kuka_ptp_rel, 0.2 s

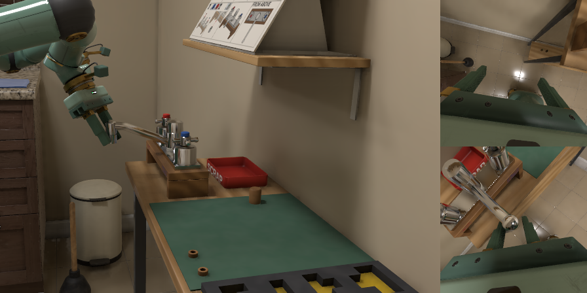R joints 123 4 -110 108 -137 113 101, 486 -33 102, 46 -33 -82, -59 -81 0, 35. L joints 72 68 -48 129 113 -118 -87, 473 309 119, 34 0 -94, 0 -100 0, 110. Torso joints 228. Base. Camera 390 -1170 385, 30 92 -25, 95 -29 4

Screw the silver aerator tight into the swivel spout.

R: PTP_REL {A1 -1.20, A2 -4.65, A3 -0.32, A4 -11.02, A5 4.15, A6 8.05, A7 5.73}
L: PTP_REL {A1 0.04, A2 -0.03, A3 -0.02, A4 0.02, A5 0.03, A6 -0.05, A7 0.07}
